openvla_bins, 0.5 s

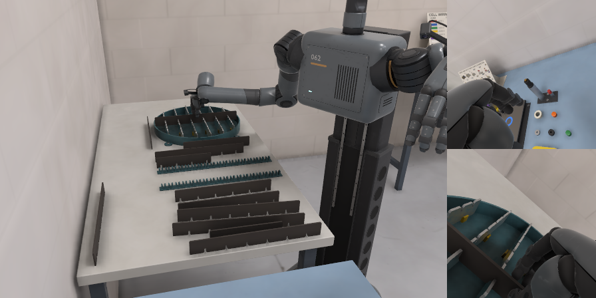R -130 -168 1847, -3 87 49, -31 -47 82, 11, tips 17 33 123, 25 61 125, 6 60 124, -13 41 62. L 364 -33 683, 0 90 43, 68 -32 66, 96, tips 17 13 122, 29 -106 123, 6 -107 125, -18 -107 121. Base. Camera 725, 0 -90 -44

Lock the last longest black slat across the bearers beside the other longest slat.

128 116 121 128 126 127 29 128 128 128 128 128 128 128 128 129 128 128 130 128 128 128 128 128 128 255 128 128 128 128 128 128 128 128 128 128 128 128 128 128 128
